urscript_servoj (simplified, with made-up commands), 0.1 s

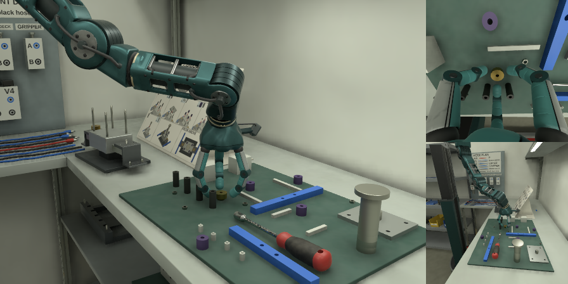R joints 59 39 42 38 -92 74, 385 -377 34, -1 0 -100, -71 -70 1, 42, tips 0 -29 152, 25 15 152, -25 14 153. Torso joints 805. Base. Camera -260 -924 361, 72 64 -26, 66 -75 0
servoj([1.0298, 0.6879, 0.7355, 0.6689, -1.6113, 1.2986])
rq_move(183)
set_thumb([0.000, -0.029, 0.152])
set_index([0.025, 0.015, 0.152])
set_middle([-0.025, 0.014, 0.153])
set_torso([0.805])
set_base([0.000, 0.000, 0.0000])

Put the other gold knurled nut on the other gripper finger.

servoj([1.0303, 0.6967, 0.6779, 0.6701, -1.5669, 1.2624])
rq_move(184)
set_base([0.000, 0.000, 0.0001])
